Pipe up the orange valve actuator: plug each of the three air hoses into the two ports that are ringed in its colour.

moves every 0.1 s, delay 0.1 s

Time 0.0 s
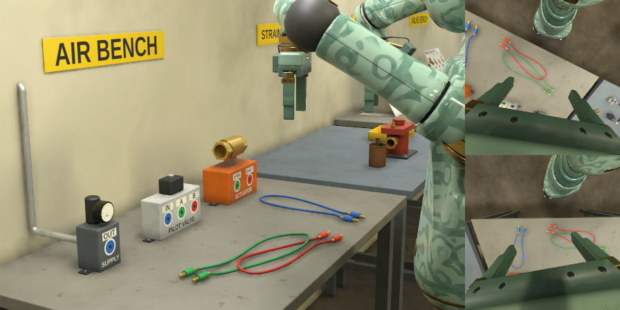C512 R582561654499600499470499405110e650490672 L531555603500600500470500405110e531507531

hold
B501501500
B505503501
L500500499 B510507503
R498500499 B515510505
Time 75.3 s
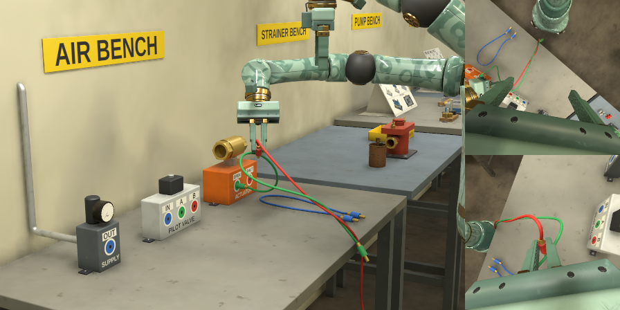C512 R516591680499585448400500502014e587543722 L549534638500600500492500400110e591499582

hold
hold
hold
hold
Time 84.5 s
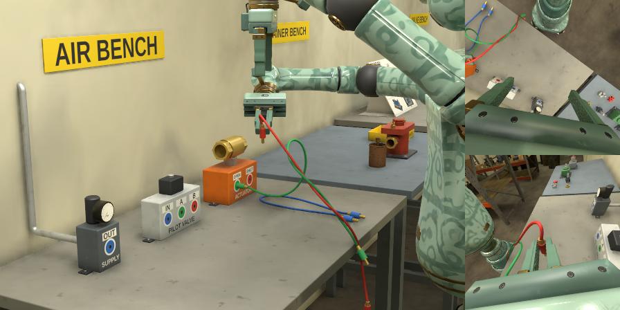C512 R517577677489550414401500512014e596551721 L514534609500600500482500402110e549500549

R510499509 B510514495
R510499509500499500500 B510514495
R511500509 B511515495
R510499508500499500500 B510515495
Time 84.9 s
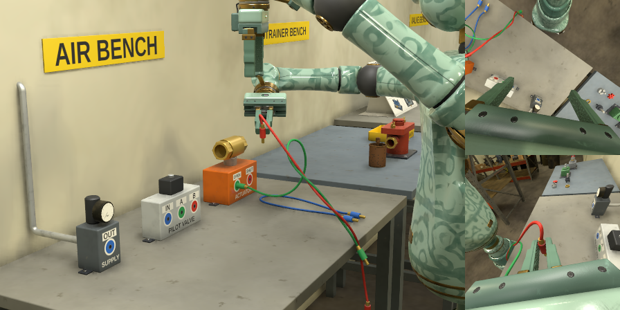C512 R518577678489550414401500513014e596551717 L508534605500600500480500402110e543499545

R509499507 B510514495
R510499508500499499500 B510514495
R510500509500498500500 B510514495
R509499509 B510514496
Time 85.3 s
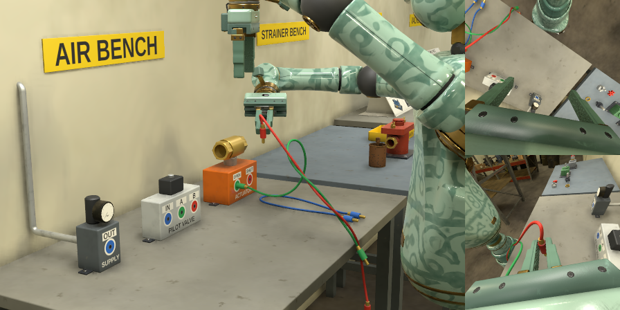C512 R518577678489550414401500512014e595551714 L504534602500600500479500402110e537499541

R509499508500499500500 B510514496
R509499508 B510514495
R509499508500499500500 B510514495
R510499508 B510514495
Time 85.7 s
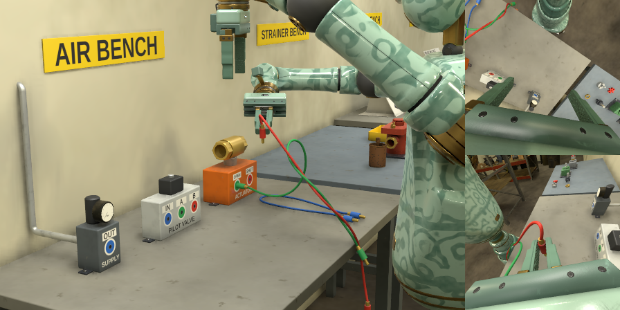C512 R518577678489551414401500513014e595551710 L499534599500600500478500403110e531499537

R509499508 B509513496
R509499507500499499500 B509513496
R509499508 B509513496
R509500508499499500500 B509513495
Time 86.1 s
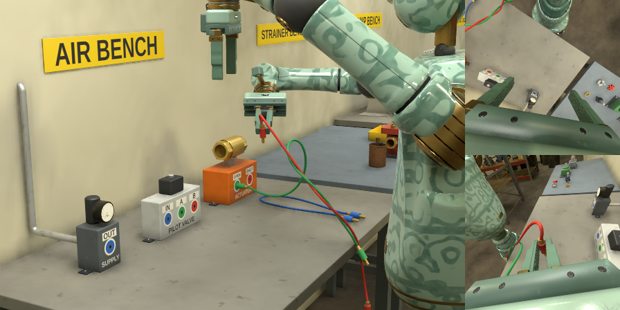C512 R518577678489551415401500513014e594550706 L494534596500600500476500403110e525499534

R508500507499499500500 B509513496
R509499507500499500500 B509513496
R508499507 B509512496
R508499507500499500500 B508511496
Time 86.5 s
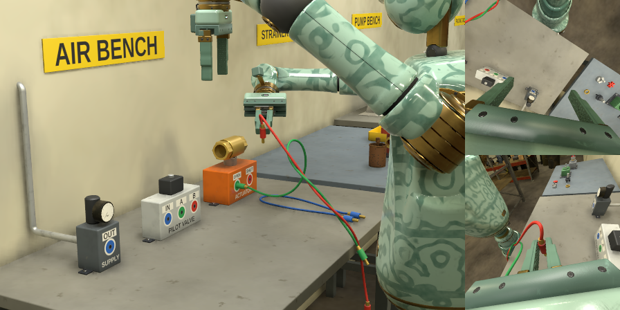C512 R518577677489551414401500513014e593550702 L489534592500600500475500403110e520500530

R508499507 B508511496
R508499506 B508511496
R507499506500499500500 B508511496
R507500506 B507511497
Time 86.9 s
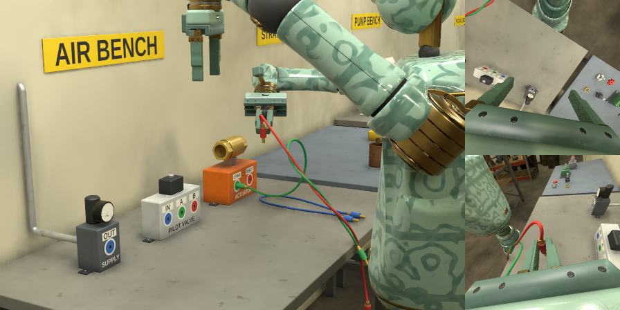C512 R518577678489551414401500513014e591550699 L484534590500600500474500403110e515500528

R507500506500499500500 B507511497
R507499505 B507510497
R507499505 B507509496
R507499506500499499500 B507509497
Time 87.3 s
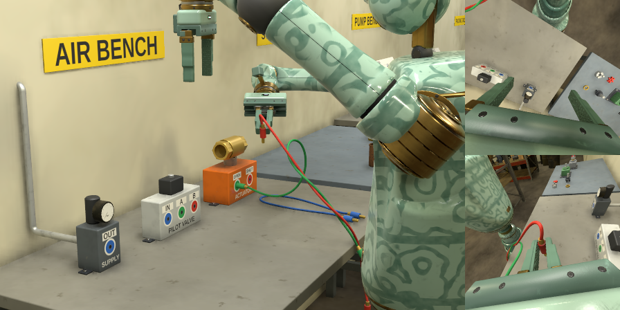C512 R518577677489551414401500513014e590550695 L481534588500600500473500404110e511499525

R506499505 B506509497
R505499504 B506508497
R506499504 B505508497
R506499505 B505508498
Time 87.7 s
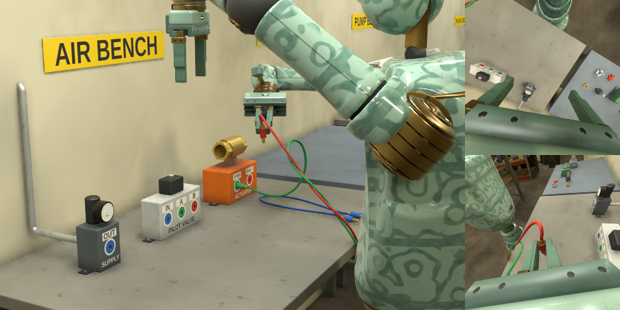C512 R518577678489551415401501513014e589549693 L478534586500600500472500404110e507499523

R505500504500499500500 B505507498
R504499503 B505506498
R504499504 B505506498
R504499504 B504506498
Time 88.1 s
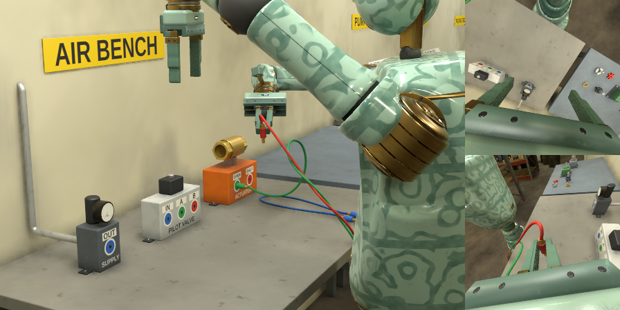C512 R517577678490551415401501512014e587549691 L475534585500600500472500404110e504500521

R504499503 B504506498
R504499502 B503505498
R503499502499499500500 B503504498
R503500502 B503504499
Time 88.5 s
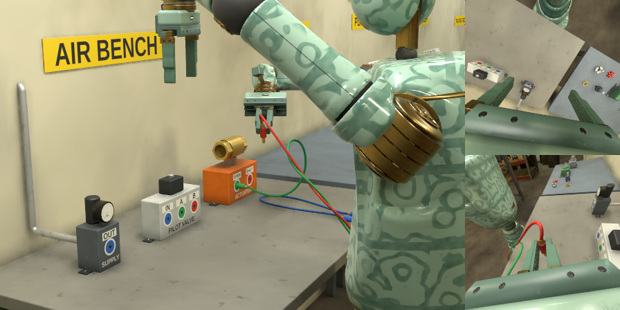C512 R518577678489551414401501513014e587549689 L474534583500600500471500404110e502500520

R503500502 B503504499
R502499501 B502503499
R502499501 B502503499
R502499501
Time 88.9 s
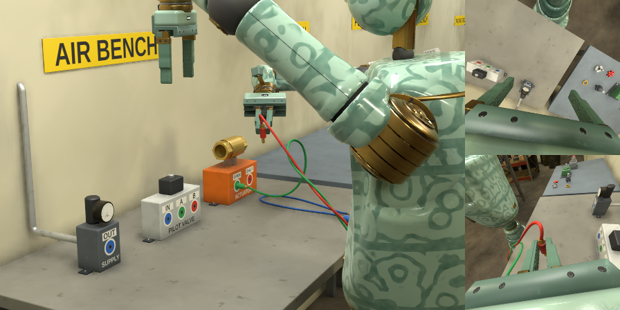C512 R517577678490550414401501512014e586549688 L472534583500600500471500404110e500500519

B501501499
R501499500 B501501500
hold
hold
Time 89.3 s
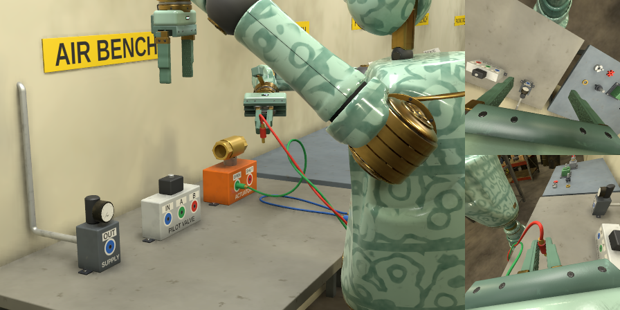C512 R517577678489550414401501513014e586549687 L472534582500600500471500404110e500499519

hold
hold
R498501496503497500500
R495503491507494499500
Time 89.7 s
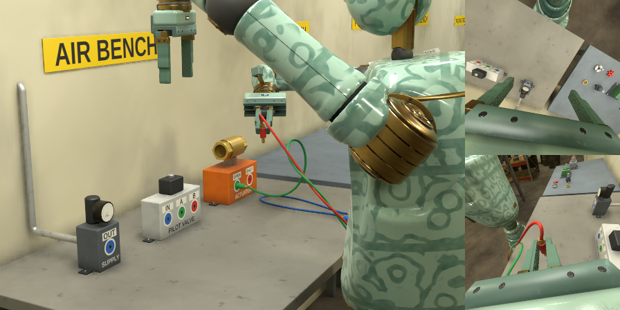C512 R517577676492553416400500509014e585549687 L472534583500600500471500404110e500500519

R493507487511491499500
R492511487513489500500
R492515488513488501500
R492517490513488501500
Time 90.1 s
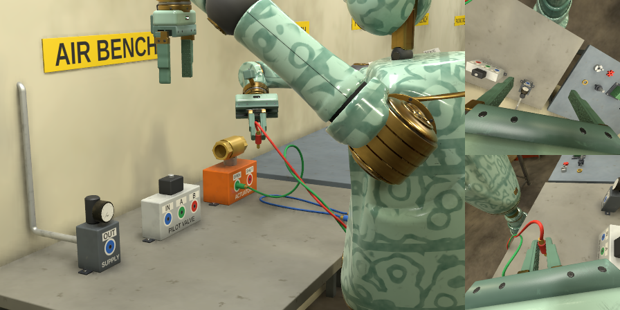C512 R514582672504566425400500495014e579548687 L472534582500600500471500404110e500499519

R493519493514489502500
R493520494514489502500
R493520496514488503500
R493521497513488503500
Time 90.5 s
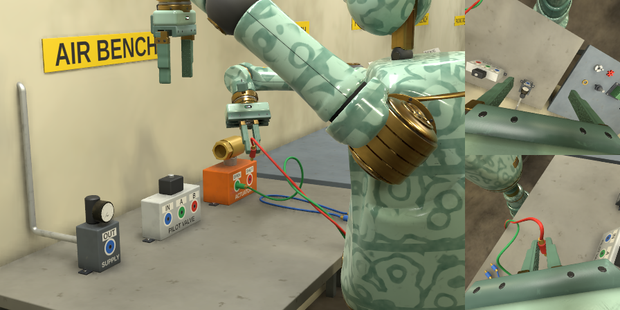C512 R510591669513581442402500478014e574548686 L472534582500600500471500404110e500499519

R493521499513489504500
R493521500513489505500
R493521501513488505500
R493521501512488506500
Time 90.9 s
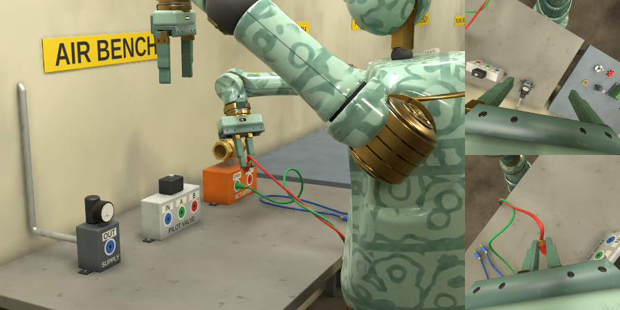C512 R507601669516591462408500462014e570549685 L472534582500600500471500404110e500499519

R492522502512488506500
R491521503512488507500
R490520504512489508500
R490520504511489508500
